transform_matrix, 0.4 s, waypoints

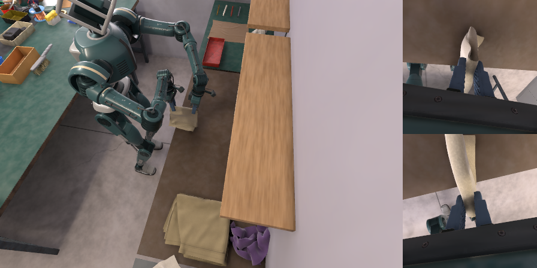R 355 -61 917, 21 -22 -95, 0 -97 23, 15. L 474 -61 918, -14 -22 -96, 0 -97 23, 14. Base. Camera 650 -826 1929, -9 52 -85, 98 17 0
right matrix: 0.978 -0.001 0.207 0.355 0.046 -0.973 -0.224 -0.061 0.202 0.229 -0.952 0.917; gripper: 0.015
left matrix: 0.990 -0.003 -0.142 0.474 -0.035 -0.974 -0.223 -0.061 -0.138 0.225 -0.964 0.918; gripper: 0.014
base: 0.000 0.000 0.000

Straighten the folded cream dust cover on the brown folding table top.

right matrix: 0.977 0.001 0.214 0.355 0.063 -0.958 -0.280 0.011 0.205 0.287 -0.936 0.846; gripper: 0.011
left matrix: 0.990 -0.004 -0.140 0.475 -0.044 -0.959 -0.279 0.012 -0.133 0.283 -0.950 0.848; gripper: 0.011
